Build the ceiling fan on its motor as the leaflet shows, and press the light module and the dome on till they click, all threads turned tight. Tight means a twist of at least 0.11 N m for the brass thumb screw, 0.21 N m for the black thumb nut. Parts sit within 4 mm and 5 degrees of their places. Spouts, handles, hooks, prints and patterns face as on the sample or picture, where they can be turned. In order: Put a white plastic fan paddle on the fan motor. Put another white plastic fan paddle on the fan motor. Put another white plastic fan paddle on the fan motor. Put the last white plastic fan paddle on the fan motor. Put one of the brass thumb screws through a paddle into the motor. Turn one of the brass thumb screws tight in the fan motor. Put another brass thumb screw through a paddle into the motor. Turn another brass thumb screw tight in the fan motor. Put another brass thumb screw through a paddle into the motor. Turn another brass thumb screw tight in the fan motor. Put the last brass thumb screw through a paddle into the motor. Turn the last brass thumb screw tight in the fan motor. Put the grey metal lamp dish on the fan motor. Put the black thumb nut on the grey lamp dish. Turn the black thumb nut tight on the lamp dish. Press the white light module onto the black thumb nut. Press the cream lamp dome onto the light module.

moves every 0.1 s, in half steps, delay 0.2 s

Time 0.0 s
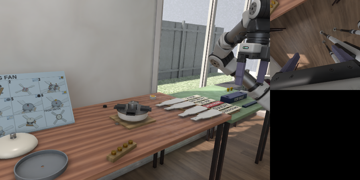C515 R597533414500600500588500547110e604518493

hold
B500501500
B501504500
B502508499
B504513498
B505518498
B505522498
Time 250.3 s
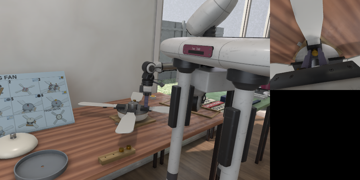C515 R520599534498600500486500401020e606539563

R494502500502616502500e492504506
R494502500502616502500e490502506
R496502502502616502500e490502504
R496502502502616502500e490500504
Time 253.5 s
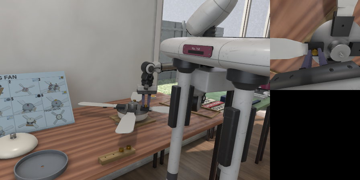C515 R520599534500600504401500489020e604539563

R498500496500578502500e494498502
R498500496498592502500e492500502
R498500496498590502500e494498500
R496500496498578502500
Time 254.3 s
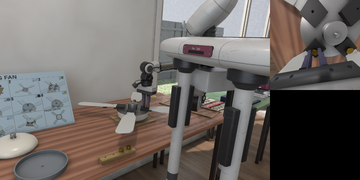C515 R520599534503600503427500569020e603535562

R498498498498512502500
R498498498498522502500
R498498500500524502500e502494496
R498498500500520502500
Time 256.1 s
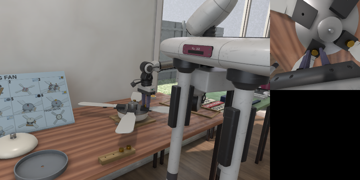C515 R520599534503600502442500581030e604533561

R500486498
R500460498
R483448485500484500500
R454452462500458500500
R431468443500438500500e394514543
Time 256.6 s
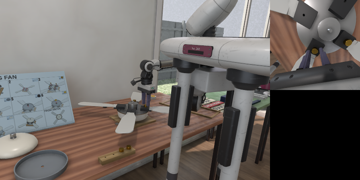C515 R520595534503600502442500581030e604531560

R423484433500430500500e370538552
R427496429498426500500e369530536
R437500427498424500500e381516517
R448500422498426500500e390512505
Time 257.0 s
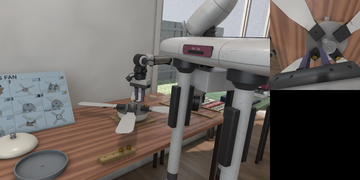C515 R507587523501600503415499552030e584533567

R460500420498426500500e396512497
R468500417498426500500e401510490
R476500413498426502500e403510484
R482500411498426502500e405510478
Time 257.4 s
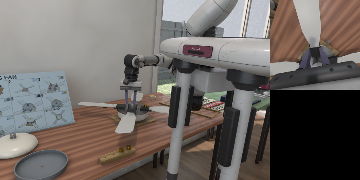C515 R496587507500600503400500499030e560536568

R488500410500426500500e405510472
R492500410500426498500e404510464
R494500408498426498500e406512458
R494500408498428500500e408512452
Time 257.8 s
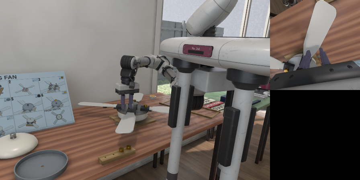C515 R492587488499600502415500447030e539538564

R494502408498428500500
R494502408500426500500
R496506408500426498500
R496514408498426498500
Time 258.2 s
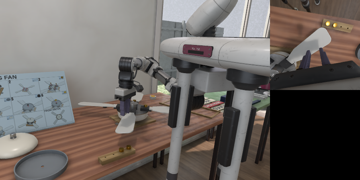C515 R490587468499600501455500411030e519540553

R496528410498426498500
R494546420500434500500e441520433
R495568436500448500500
R498574458498466500500
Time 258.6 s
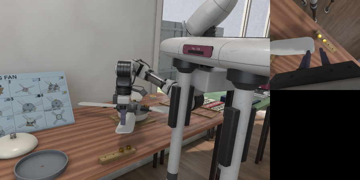C515 R489591449500600500509500400030e502543537

R499564480498484500500
R500542494
R500518500
hold
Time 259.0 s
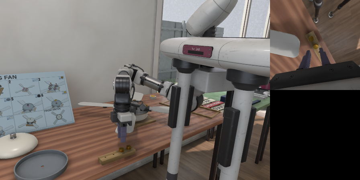C515 R489605439500600501536500407030e494549528

hold
hold
R500500500
hold
R498502500
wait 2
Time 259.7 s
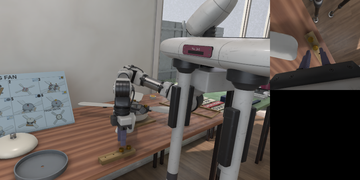C515 R489607439500600500536500407030e494550529

hold
R502520498
R502538498
R502544498
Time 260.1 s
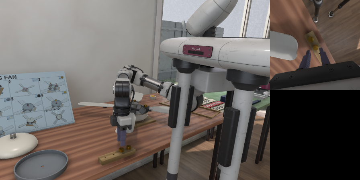C515 R489608439500600500536500407030e494550529

R500536498
R500520500
R500506500
hold
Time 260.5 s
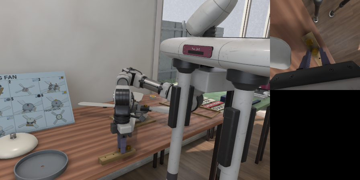C515 R489616439500600500536500407030e493553528

R500500500500498500482
hold
hold
hold
hold
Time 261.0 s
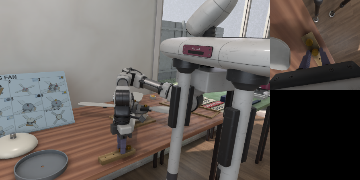C515 R489616439500600500536500407030e493554528

hold
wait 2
R500474500
R500444502
R498420510500492500500e512472509
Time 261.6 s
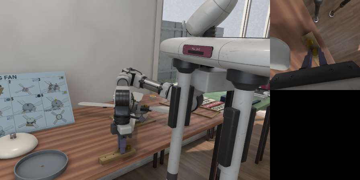C515 R489616439500600500536500407020e493554528

R497408522500482500500e519472521
R496412546500464500500e528484537
R495428566500446500500e534502553
R494454580500434500500e547502564
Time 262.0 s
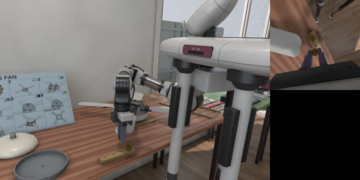C515 R489601441500600500542500409020e496548531

R494474588502428500500e557496570
R494488590502426500500e567492571
R494498590502426500500e573492567
R492502590500426498500e575498563
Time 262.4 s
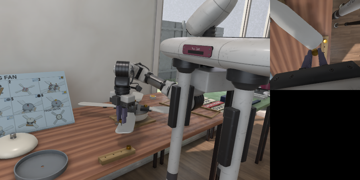C515 R487590457499600500577500437020e505548544

R492500588500424498500e575498557
R494500588500424500500e576496551
R494500588502424502500e574500545
R492500588502426500500e574498539
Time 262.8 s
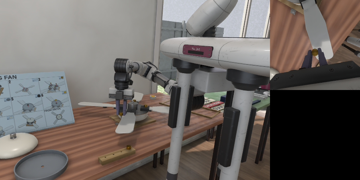C515 R486589476500600499599500486020e521547557

R492500590502426500500e576494533
R494500590500424500500e575496529
R494498588500424500500e569496523
R492500588502426500500e559506519
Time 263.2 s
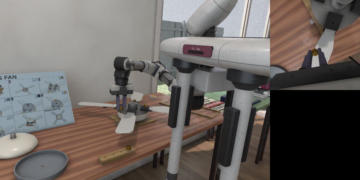C515 R484589495500600500592500540020e537547566

R492500588502426500500e557502515
R492500588500424500500e557496511
R494500588500424500500e550496508
R494506586502426500500e536518510
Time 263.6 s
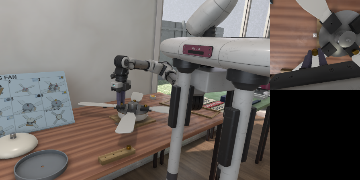C515 R483589514500600500558500582020e551548571

R494508582502432500500e527534513
R495514564500446500500
R496518544500462500500
R497512520502480500500
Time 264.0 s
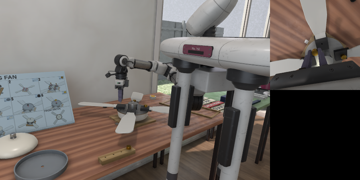C515 R482590533500600500508500600020e560551573

R498504506
hold
hold
R500502500500492500500
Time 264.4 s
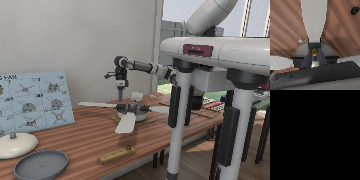C515 R481593539500600500491500600020e561555574

R500508500500480500500
R500510500500478500500
R500512500500488500500
R500512498
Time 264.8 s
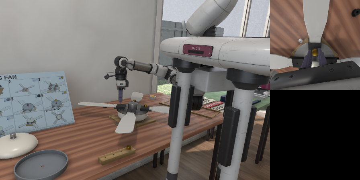C515 R481593539500600501484499599020e561555574

R500512498
R500510500
R500512500
R500512500
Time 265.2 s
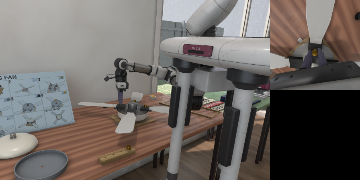C515 R481596539500600501479499598020e561557575

R500512500
R500508500
hold
R500500500
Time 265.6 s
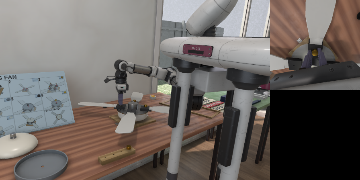C515 R481598539500600500479500598020e561558575

hold
hold
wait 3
R500500500500550500500
R500500500500600500500
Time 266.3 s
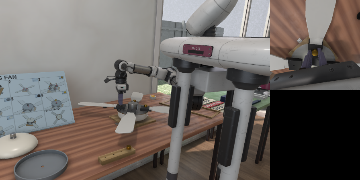C515 R481598539500600500479500598020e561558575

R500500500500620500500
R500500500500620500500
R500500500500622500500
R500500500500622500500
